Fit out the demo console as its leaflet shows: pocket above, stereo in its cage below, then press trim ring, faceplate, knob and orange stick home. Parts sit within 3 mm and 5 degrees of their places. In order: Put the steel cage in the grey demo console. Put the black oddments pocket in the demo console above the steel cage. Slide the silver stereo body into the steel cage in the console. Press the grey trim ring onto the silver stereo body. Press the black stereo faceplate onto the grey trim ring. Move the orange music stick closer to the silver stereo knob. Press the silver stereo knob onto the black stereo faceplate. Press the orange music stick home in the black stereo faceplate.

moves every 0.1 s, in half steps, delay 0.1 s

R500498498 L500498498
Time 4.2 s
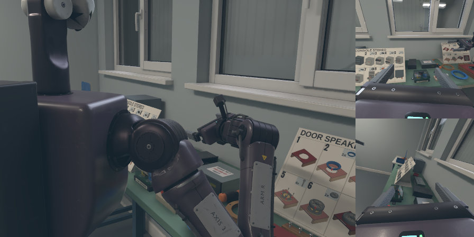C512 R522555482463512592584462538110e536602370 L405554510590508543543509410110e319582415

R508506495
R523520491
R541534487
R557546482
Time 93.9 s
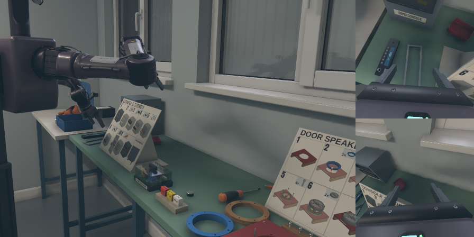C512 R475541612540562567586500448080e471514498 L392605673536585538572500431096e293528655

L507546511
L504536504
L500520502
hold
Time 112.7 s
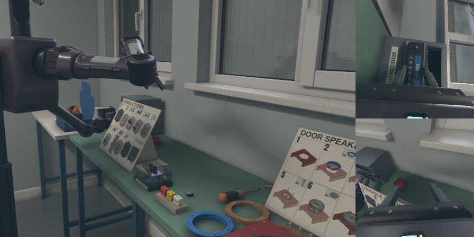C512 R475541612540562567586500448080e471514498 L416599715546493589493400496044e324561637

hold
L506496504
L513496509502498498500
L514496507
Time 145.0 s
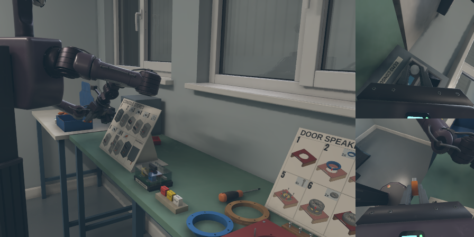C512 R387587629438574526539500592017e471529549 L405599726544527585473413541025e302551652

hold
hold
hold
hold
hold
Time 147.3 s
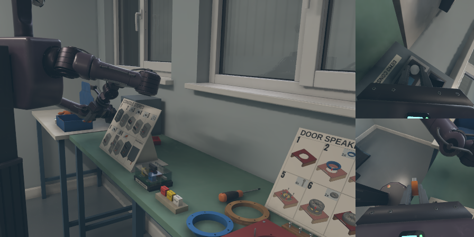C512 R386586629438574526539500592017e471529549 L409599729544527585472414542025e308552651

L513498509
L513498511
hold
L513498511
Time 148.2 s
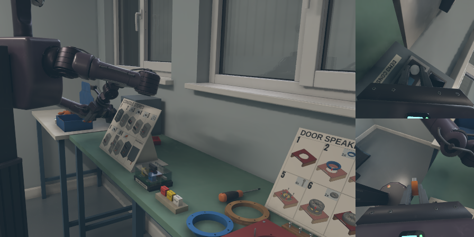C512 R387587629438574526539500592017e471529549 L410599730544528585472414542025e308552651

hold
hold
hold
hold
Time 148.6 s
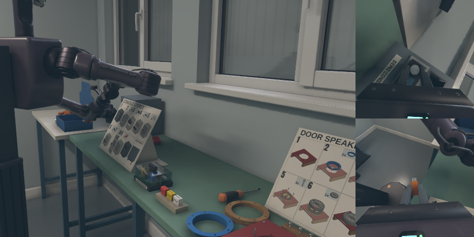C512 R387587629438574526539500592017e471529549 L410599729544528585473414543038e308552651

L498496500
hold
hold
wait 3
L496500498
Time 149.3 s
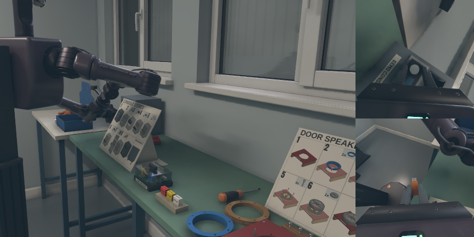C512 R387587629438574526539500592017e471529549 L410599730545528585473414543038e308552651

hold
hold
hold
R486514503498510496500 L485498489
R473532510495524490500 L471498482502500500504
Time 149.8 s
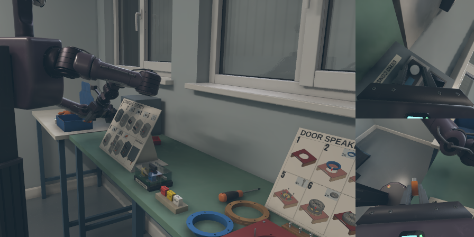C512 R387587629439574527540500592017e471530550 L410599729545528585473414543038e306552651

R464550524491538487500 L458498475502502506500
R463562540491550485500 L450496471503506516508e449482513
R474564554491558485500 L444496470508514537500
R487562567491564487500 L440496472512522555514
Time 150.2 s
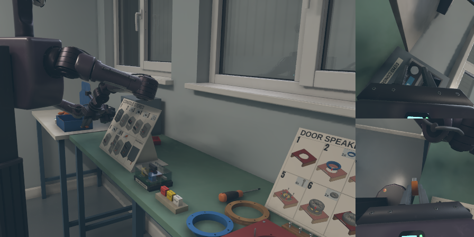C512 R380599636456582538566501575017e465539563 L400599724545530584483411542040e294548654

R501556574493566489500 L438498470514526565500
R511548579495568490500 L436502470516530567507
R523536580497568492500 L436508468516534567500
R531528582500568494500 L436514468514536567506e453450507
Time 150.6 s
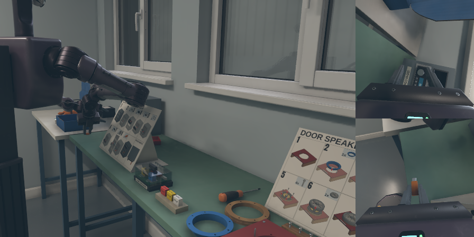C512 R381611653485587547594498533017e452547578 L386599718544543579535411529059e280537656

R539516581502568496500 L436520468514538565500e462450505
R547506579504568496500 L436526468514540563500
R553496576506568496500 L436530468512542563500
R559484572510568495500 L436534468512544561500
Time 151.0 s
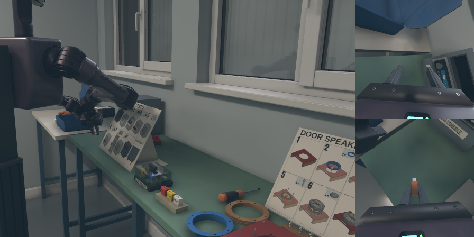C512 R390614671513586549598496482017e439551588 L372604711542556571578437503065e271527656

R566472567512568495500 L436540466510548559500
R568460563514568495500 L438544466510548555500
R571450555516564493500 L442544468511546551500
R573444549519558491500 L448544470509544545500
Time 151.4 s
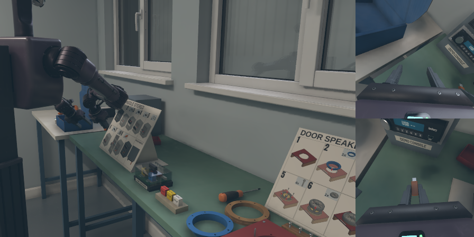C512 R403608686540581544577496436017e426550597 L358614704539568562592477468065e265522655

R566454538515544493500 L459536477506536534500
R556470530510528495500 L473524482503524522500
R548486525506514496500 L487512491501512512500
R539498521
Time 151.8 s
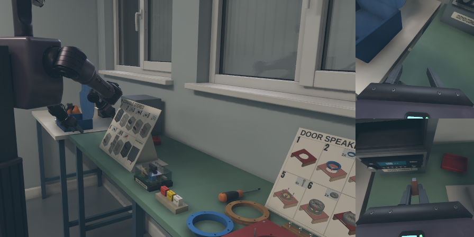C512 R417600695556575537555500417017e423545602 L350621700537574556584499446065e263521654

R521500509 L500498498
R508498501
hold
hold
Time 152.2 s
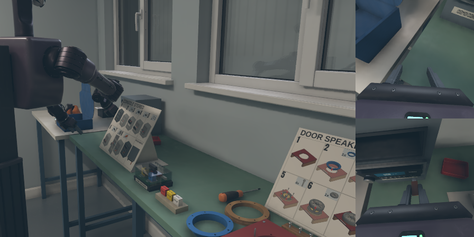C512 R421600698556574537555500416017e424543602 L350621700536575556584500446065e263521654

hold
hold
L504498496
hold
L502498496
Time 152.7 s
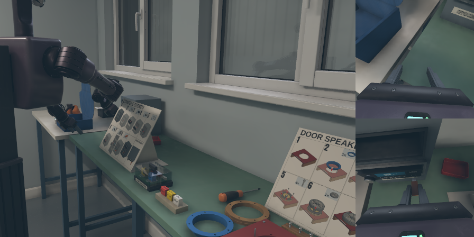C512 R421600698556574537555500416017e424543602 L350621700536575556584500446065e263521654

hold
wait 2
R504498500500502500500
R508498503
R508498503
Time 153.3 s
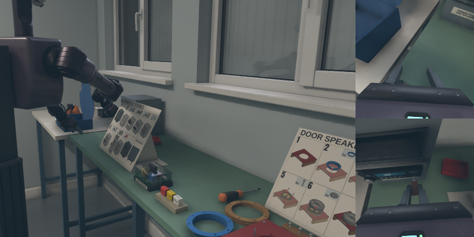C512 R421600698556574536554500416017e423542603 L350621700536575556584500446065e263521654

R508500503
R508498501
R506498500
R506498500
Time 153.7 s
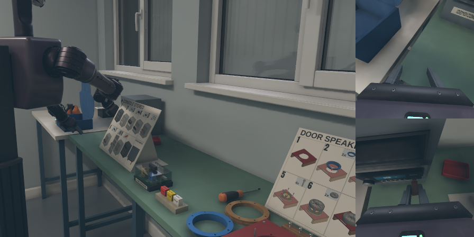C512 R423601699556574536554500416017e423542603 L350621700536575556584500446065e263521654

R506498500
R508498501
R510498501
R510498501
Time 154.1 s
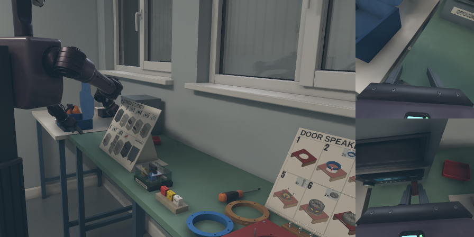C512 R423601700556574536554500416017e423541603 L350621700536575556584500446065e263521654

R512498503
R514498503
R516498505
R514498503
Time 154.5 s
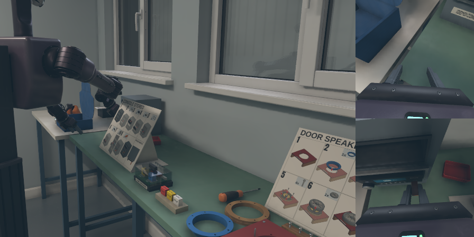C512 R425601701556575536554500416017e423540604 L350621700536575556584500446065e263521654

R514498503
hold
hold
R510498501
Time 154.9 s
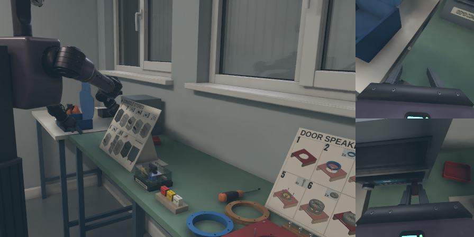C512 R425601701556575536554500416017e423540604 L350621699536574556584500446065e263521654

R506498496502502498514
R504498496502500498513
R504498496502500498500
hold
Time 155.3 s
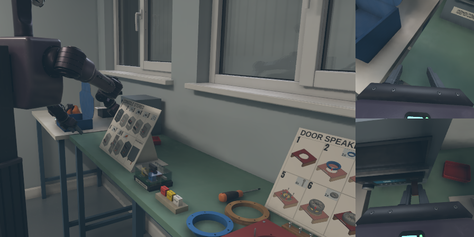C512 R425601701556575536554500416023e423540604 L350621700536575556584499446065e263521654

hold
hold
hold
hold
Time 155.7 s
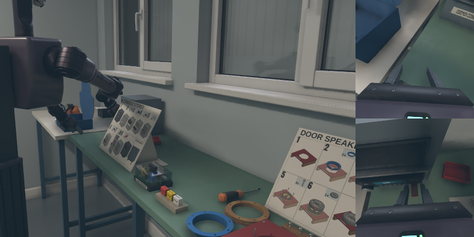C512 R425600701556574536554500416030e423540604 L350621700536575556584500446065e263521654

hold
R489498487
R475498478
R460498469
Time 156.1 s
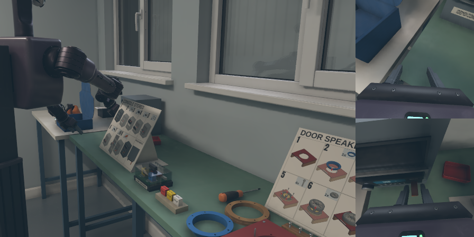C512 R423601700556574536554500416030e423542603 L350621700536575556584500446065e263521654

R448496462500500500512
R435490456
R429482451500500500528
R423474447
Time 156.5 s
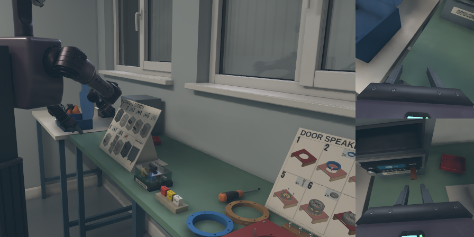C512 R411599692556574536554500416030e419550600 L350621700536575556584500446065e263521654

R425470447500500500536e446558472
R441474456500502500500e454548475 Le508496505
R462482467e469526484
R481490483e486508495
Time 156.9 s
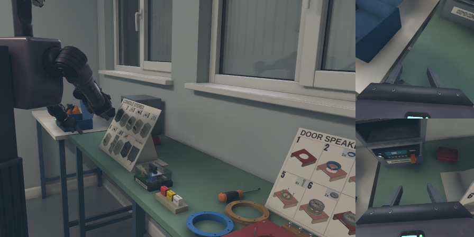C512 R396594682556574536554501416066e409561594 L350621700536575556584500446065e264520655

hold
hold
hold
hold
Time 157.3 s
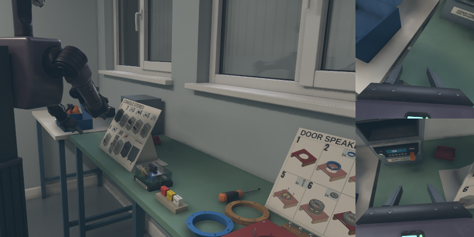C512 R395593681556574536554500416066e409561594 L350621700536575556584500446065e264520655

hold
hold
hold
hold
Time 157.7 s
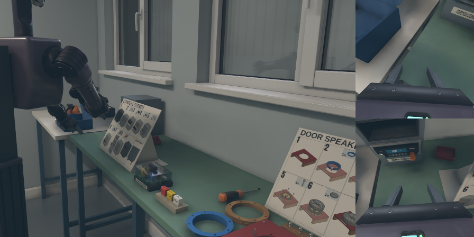C512 R395593681556574536554500416066e409561594 L350621700536575556584500446065e264520655

hold
hold
hold
hold
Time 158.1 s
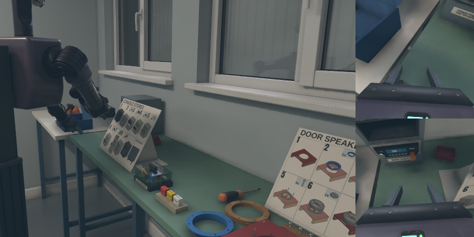C512 R395593681556574536554500416066e409561594 L350621700536575556584500446065e264520655

done
